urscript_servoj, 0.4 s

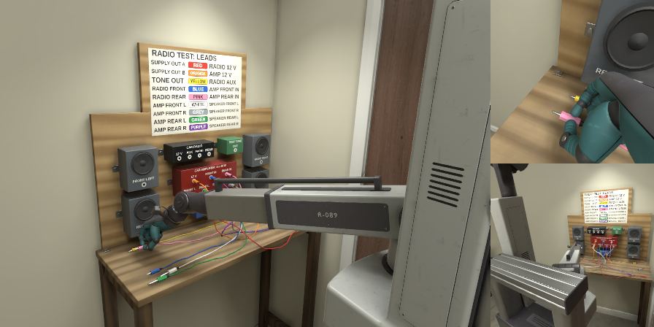R joints -27 80 185 18 -38 16, 716 429 886, -10 46 -88, 98 19 -2, 0, tips 18 37 105, 19 56 103, 7 32 70, -8 28 64, -17 30 56. Torso joints 679. Base. Camera -273 644 1419, 83 -50 -24, -51 -86 2
servoj([-0.4794, 1.3883, 0.185, 0.3201, -0.6589, 0.2816])
rq_move(255)
set_thumb([0.018, 0.037, 0.105])
set_index([0.019, 0.056, 0.103])
set_middle([0.007, 0.032, 0.070])
set_ring([-0.008, 0.028, 0.064])
set_little([-0.017, 0.030, 0.056])
set_torso([0.679])
set_base([0.000, 0.000, 0.0000])

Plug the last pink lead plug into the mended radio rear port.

servoj([-0.4876, 1.4242, 0.146, 0.1758, -0.6722, 0.4817])
rq_move(254)
set_thumb([0.020, 0.051, 0.095])
set_index([0.022, 0.043, 0.094])
set_ring([-0.008, 0.028, 0.063])
set_little([-0.016, 0.031, 0.057])
set_base([0.000, 0.000, 0.0001])
